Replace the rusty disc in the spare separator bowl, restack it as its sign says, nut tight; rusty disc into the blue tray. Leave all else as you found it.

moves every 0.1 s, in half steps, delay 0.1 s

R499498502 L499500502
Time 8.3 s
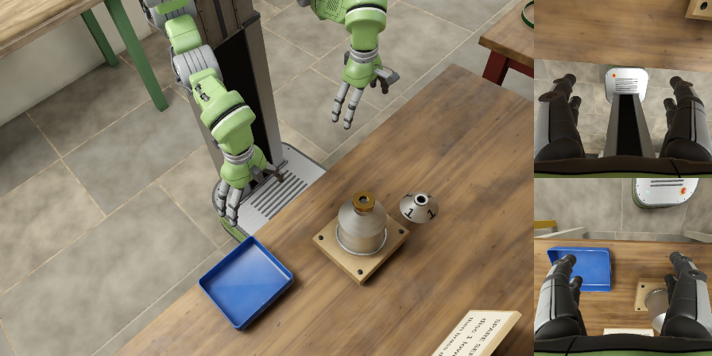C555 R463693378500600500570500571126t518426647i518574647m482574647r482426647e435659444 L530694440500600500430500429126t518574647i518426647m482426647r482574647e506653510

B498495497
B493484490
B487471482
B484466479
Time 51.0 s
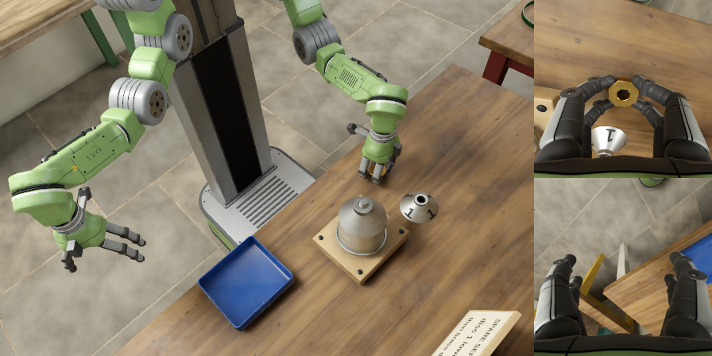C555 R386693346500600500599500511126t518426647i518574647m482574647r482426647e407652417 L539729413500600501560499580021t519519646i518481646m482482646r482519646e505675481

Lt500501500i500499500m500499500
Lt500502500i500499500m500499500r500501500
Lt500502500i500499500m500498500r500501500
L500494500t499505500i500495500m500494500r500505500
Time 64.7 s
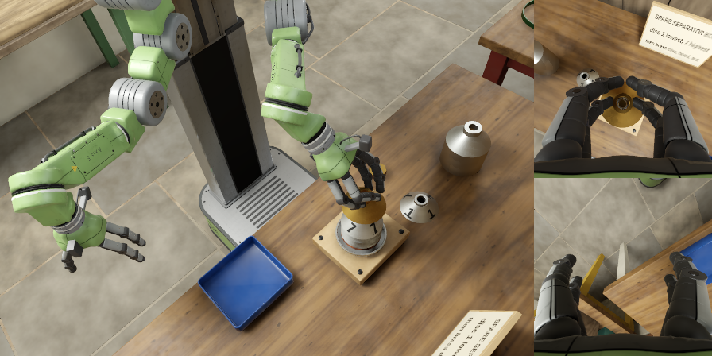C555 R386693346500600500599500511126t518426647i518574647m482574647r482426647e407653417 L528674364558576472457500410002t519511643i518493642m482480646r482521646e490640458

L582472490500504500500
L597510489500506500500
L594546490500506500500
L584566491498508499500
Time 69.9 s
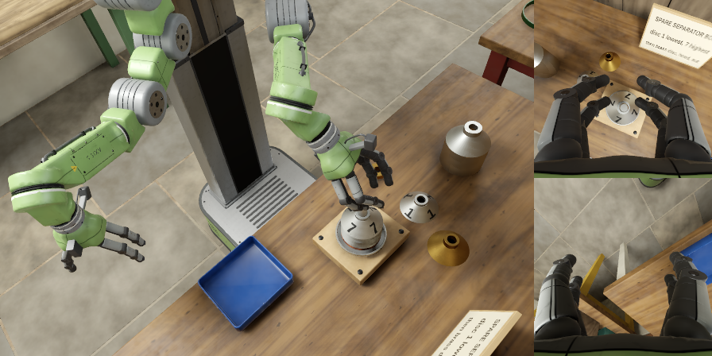C555 R386693346500600500599500511126t518426647i518574647m482574647r482426647e407653417 L526681365558576473457500410037t519527647i518473647m482473647r482527646e489643459

Re499502497 L496572505e499516502
L501562504
L499542502
L499522502
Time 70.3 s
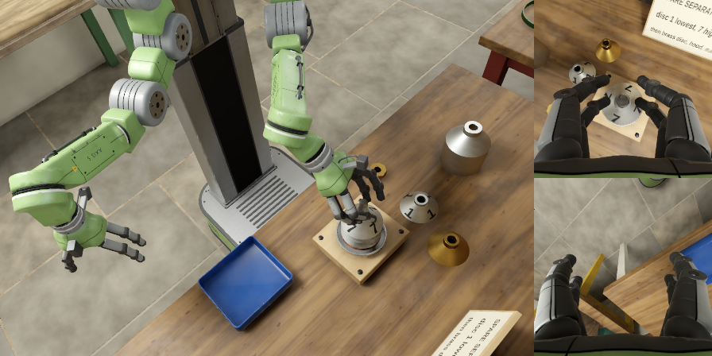C555 R386693346500600500599500511126t518426647i518574647m482574647r482426647e407653417 L525695365559576473458501409037t519527647i518473647m482473647r482527646e489646459

hold
hold
L501498504
hold
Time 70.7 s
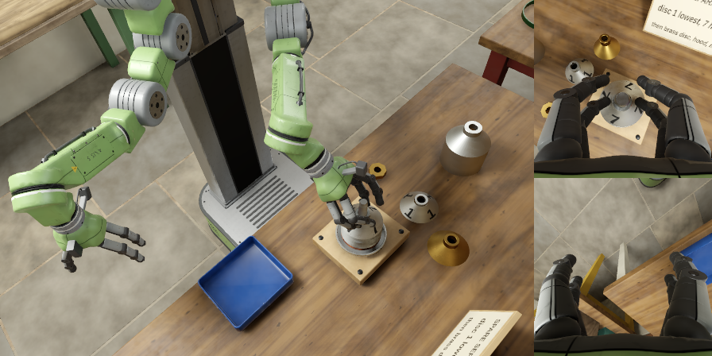C555 R386693346500600500599500511126t518426647i518574647m482574647r482426647e407653417 L525697365559576473458500409037t519527647i518473647m482473647r482527646e489647460

Lt500497500i500503500m500503500r500497500
L501498503t500491500i500508500m500508500r500492500
L504500501t500488500i500512500m500512500r500488500
Lt500498499i500503499m500503499r500497499
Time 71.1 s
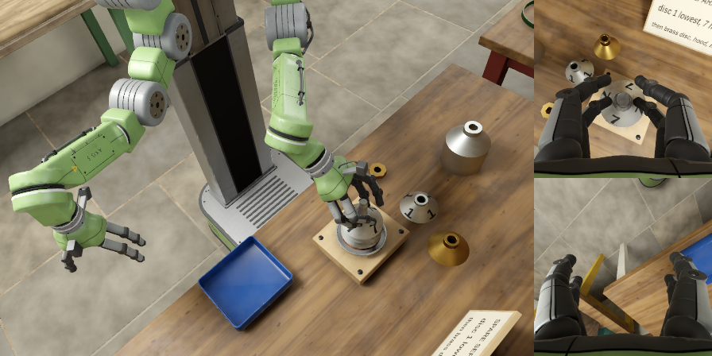C555 R386693346500600500599500511126t518426647i518574647m482574647r482426647e407653417 L525696365559576473458500409023t519519647i518480647m482476647r482523647e489647459

Lt500499498i500504498m500507497r500494497
Lm500507497r500494497
hold
hold
hold
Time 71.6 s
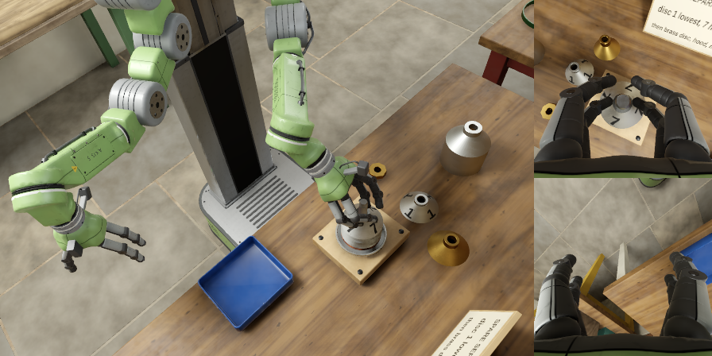C555 R386693346500600500599500511126t518426647i518574647m482574647r482426647e407653417 L525696365559576473458500409019t519518645i518483645m482477646r482522646e489647459

hold
L499500504
L499494504
L501484504
L501462503
L501438503
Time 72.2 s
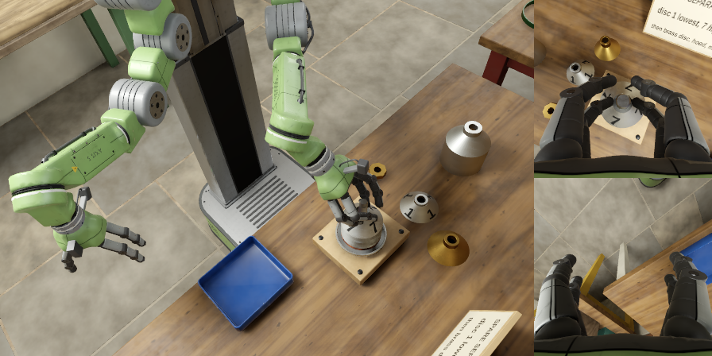C555 R386693346500600500599500511126t518426647i518574647m482574647r482426647e407653417 L525693365558576473458500409019t519518645i518483645m482479646r482522646e489645460

L499418504
L503410503
L526418498500502500500
L554436495500504500500
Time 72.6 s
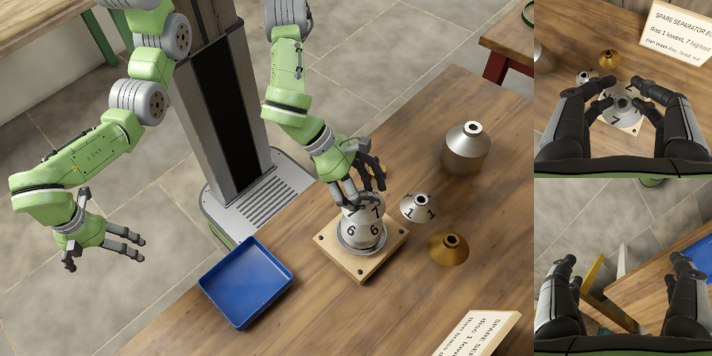C555 R386693346500600500599500511126t518426647i518574647m482574647r482426647e407653417 L527676365558576472457500410018t519518645i518483645m482479646r482522646e490639459

L579472491500506500500
L595510488500508500500
L595540488500508500500
L588556490500506500500
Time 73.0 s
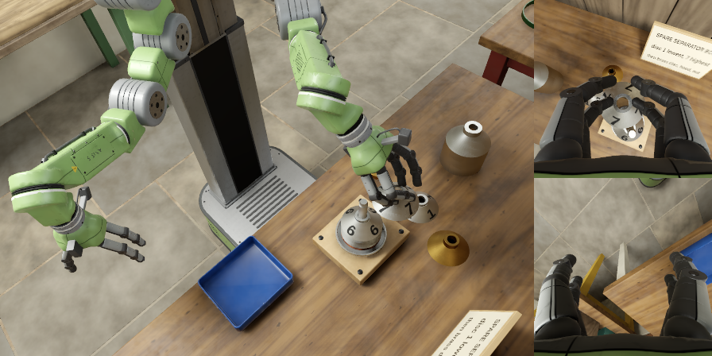C555 R386693346500600500599500511126t518426647i518574647m482574647r482426647e407653417 L546676362557577470453500412018t519518645i518483645m482479646r482521646e498638456

L581566492500506500500
L575572492498508499500
L573576491498508499500
L573576491498508499500
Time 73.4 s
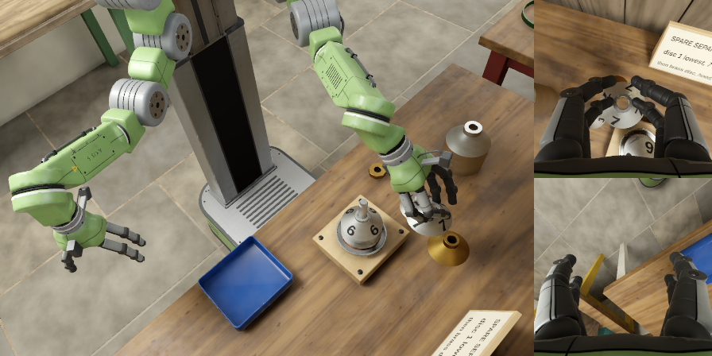C555 R386693346500600500599500511126t518426647i518574647m482574647r482426647e407653417 L562691359555577468448501414018t519518645i518483645m482479646r482521646e506641454

L566580493498508499500
L553586495497508501500
L530582498
L512568502498504499500
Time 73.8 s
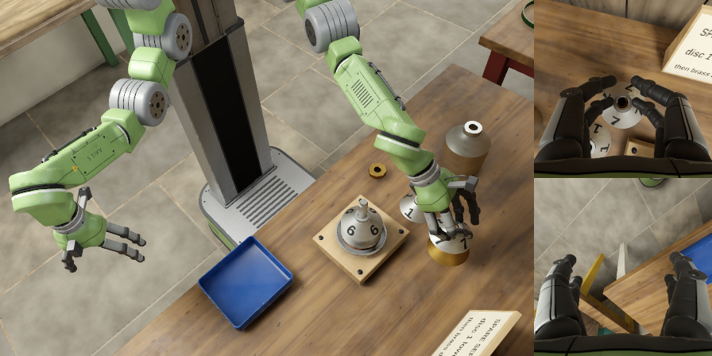C555 R386693346500600500599500511126t518426647i518574647m482574647r482426647e407653417 L574708357553577465445501417018t519518645i518483645m482479646r482521646e513642450

L501550504498502499500
L498532506
L499514504
hold
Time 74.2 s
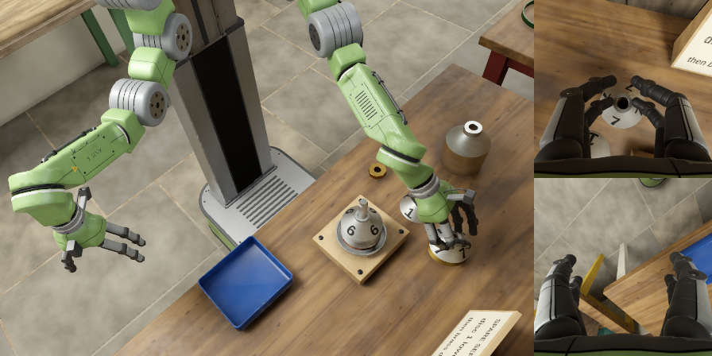C555 R386693346500600500599500511126t518426647i518574647m482574647r482426647e407653417 L574716357553577464444500417018t519518645i518483645m482479646r482522646e514644448

L499500504
hold
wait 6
L501498504r500496499
L501496504t500503501i500497501m500501500r500499500
